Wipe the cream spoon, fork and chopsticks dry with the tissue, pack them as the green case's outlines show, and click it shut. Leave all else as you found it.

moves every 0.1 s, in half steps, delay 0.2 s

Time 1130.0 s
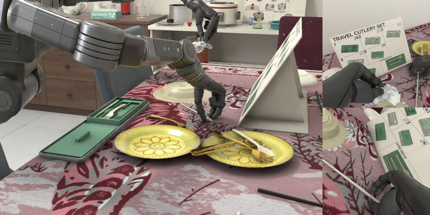C518 R536607555502600496587500549018t515531624i524563625m507563625r490540565l478539558e468541483 L538560616486591460405500533000t519459625i526448626m505456624r490457556l478458551e462525695

R498486500l501500501
R498472500
R498456498
R498446498
R495436495e500464490
R488430486500498498500e494460479
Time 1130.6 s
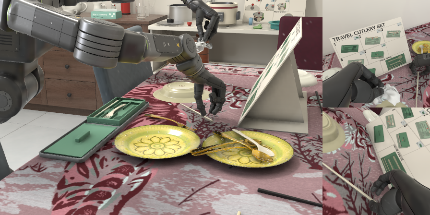C518 R536601555502600496587500549018t515531624i524564625m507563625r490541566l479539559e468537481 L538560616486591460405500533000t519459625i526448626m505456624r490457556l478458551e462525695

R471436466505492495500
R455452445512484492500
R446462427514480488500
R439472422515478486500
R437476422515478486500
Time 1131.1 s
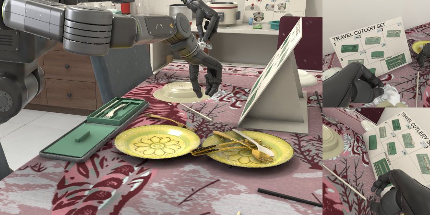C518 R530586547507600501583493555018t515531624i524564625m507563625r490541566l479539559e458531467 L538560616486591460405500533000t519459625i526448626m505456624r490457556l478458551e462525695

R439478422514480488500
R441478422514480488500
R439478422516478489500
R439478422516478489500
R446478427514480488500
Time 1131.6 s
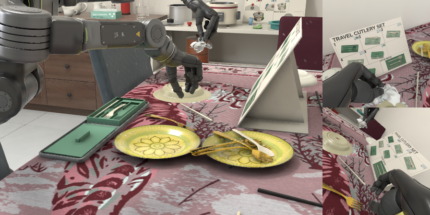C518 R515580527517597516570476568018t515531624i524564625m507563625r490541566l479539559e430529449 L538560616486591460405500533000t519459625i526448626m505456624r490457556l478458551e462525695

R468484454508488491500
hold
R498500500
hold
R498498502
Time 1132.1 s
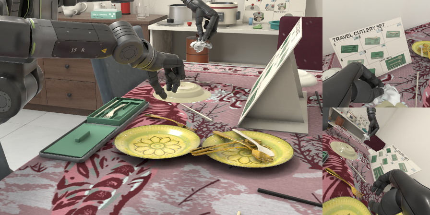C518 R506576515522594526560466573018t515531624i524564625m507563625r490541566l479539559e417527445 L538560616486591460405500533000t519459625i526448626m505456624r490457556l478458551e462525694

hold
hold
hold
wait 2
L496514463508486501500
L495530426516472501500
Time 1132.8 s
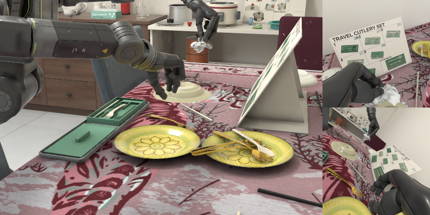C518 R506576515522594526560466573018t515531624i524564625m507563625r490541566l479539559e417527445 L538560616486591460405500533000t519459625i526448626m505456624r490457556l478458551e462525694

L493536405518468501500t497489496e552480438
L493536405520466502500t497487495i496510496m500502498e556482423
L494536408520466500500t497485494m500503498e559488409
L495536406520466500500t498484494i495512496m500504498e557494394
L494536410518466499500t497486495i496511496m500504498e551498385
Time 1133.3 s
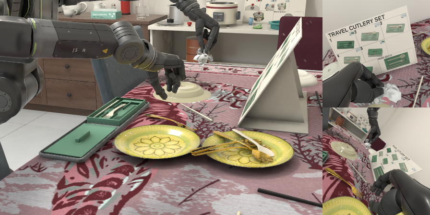C518 R506576515522594526560466573018t515531624i524564625m507563625r490541566l479539559e417527445 L537568596493595471400496508000t519458625i526448626m506456624r490457556l478458551e475521678

L494536408518466499500t497484494i495512495e545502372
L494538410520466502500t498482493i495513495m499505497e535508362
L494538410520466502500t497484494i495512496e524512352
L495536416520466500500t498483493i496513495e508514353
L495540424518468499500t498481492m499506496e497532357
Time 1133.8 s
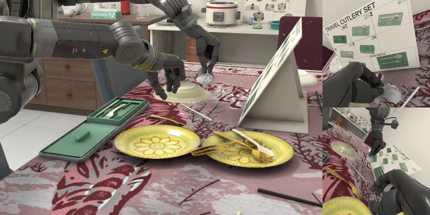C518 R506576515522594526560466573018t515531624i524564625m507563625r490541566l479539559e417527445 L537579572499599487403496477000t519458625i525447626m506456624r490457556l478458551e485522644

L496540440514476500500i495513495e488550388
L495548460508486499500t497482493i495511496m499504498e483562426
L498556479t497484494i495510496m499503498e485556457
L497558493500498500500t498482494i496511496m499504498e488550477
L498554500t497484494i496510496m499503498e488550488
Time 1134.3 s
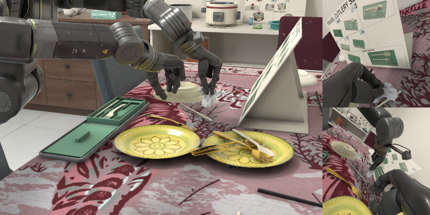C518 R506576515522594526560466573018t515531624i524564625m507563625r490541566l479539559e417527445 L536591557500600500410500457000t519460625i526449626m506457624r490457556l478458551e483534619

L498546502t497489496i497508497m499501499
L498536502
L498524502
L495516507
L492512513
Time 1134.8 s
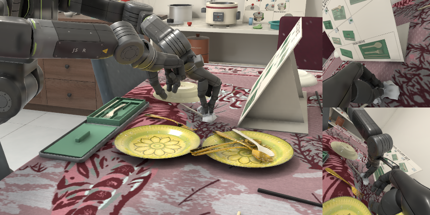C518 R506576515522594526560466573018t515531624i524564625m507563625r490541566l479539559e417527445 L536603556500600500410500456000t519460625i525449626m505457623r490457556l478458551e481543617

L490504521
L487500526
L484500532
L484500532t497488496
L485500530t497486495i497509497m500501499
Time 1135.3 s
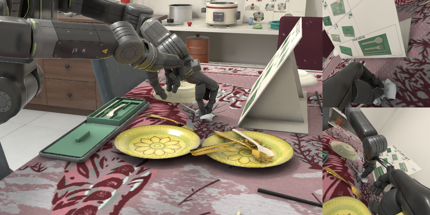C518 R506576515522594526560466573018t515531624i524564625m507563625r490541566l479539559e417527445 L534606560500600500410500456000t519460625i525449626m505457623r490457556l478458551e481544624

L485500530500500500500t498484495m500502499
L485500530t498483493i496510496m500503498
L483500529t498481493i495511496m500504498
L483500527t498480492i495512495m499505497e501496527
L483500529i495513495
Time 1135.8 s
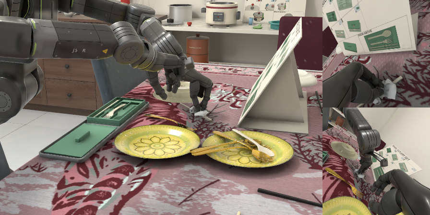C518 R506576515522594526560466573018t515531624i524564625m507563625r490541566l479539559e417527445 L530606568501600500410500456000t519459625i526448626m506456624r490457556l478458551e482545633

L483500529
L483500529t498483494i496512496m501503499
L483500527t499482493i496513495m501503499
L483500527t499480492m501503498
L483500527m500504497
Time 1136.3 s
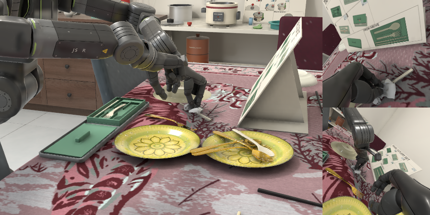C518 R506576515522594526560466573018t515531624i524564625m507563625r490541566l479539559e417527445 L526606575501600500410500456000t518459625i525448626m505458623r490457556l478458551e482545641

L483500529
L483500529
L485500530
L485500528e498496524
L485502528e498494524
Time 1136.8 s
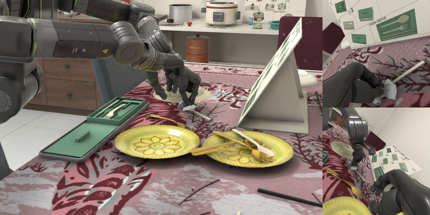C518 R506576515522594526560466573018t515531624i524564625m507563625r490541566l479539559e417527445 L522606582501600500410500456000t519459625i526449626m505457623r490457556l478458551e481546649

L485502528
L485500528
L488500522
hold
L501500494
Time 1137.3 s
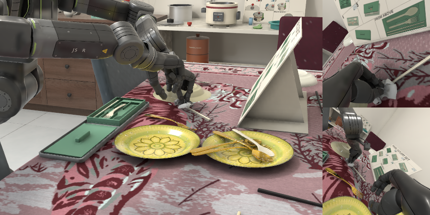C518 R506576515522594526560466573018t515531624i524564625m507563625r490541566l479539559e417527445 L519606589501600500410500456000t519459625i526449626m505457623r490457556l478458551e480545655

L507500481
L513500474
L513498472
L513498472
L513498474
